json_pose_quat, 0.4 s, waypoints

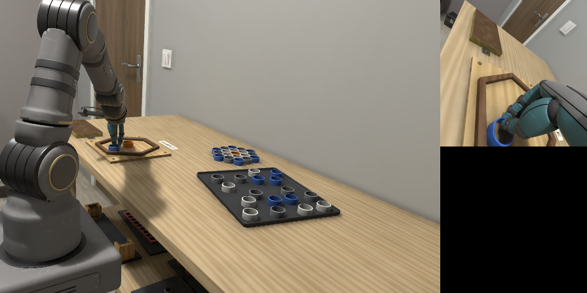R 349 376 31, 4 9 -100, 61 79 9, 0, tips 13 34 104, 18 43 105, 3 42 105. Base. Camera -71 -665 374, 60 75 -28, 79 -60 10
{"arm": {"position": [0.349, 0.376, 0.031], "rotation": [0.003, 0.322, 0.946, 0.048], "gripper": 0.000, "thumb": [0.013, 0.034, 0.104], "index": [0.018, 0.043, 0.105], "middle": [0.003, 0.042, 0.105]}, "base": [0.000, 0.000, 0.000]}

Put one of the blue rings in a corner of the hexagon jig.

{"arm": {"position": [0.348, 0.375, 0.027], "rotation": [0.003, 0.322, 0.945, 0.048], "thumb": [0.013, 0.031, 0.104], "index": [0.018, 0.046, 0.105], "middle": [0.003, 0.045, 0.104]}}
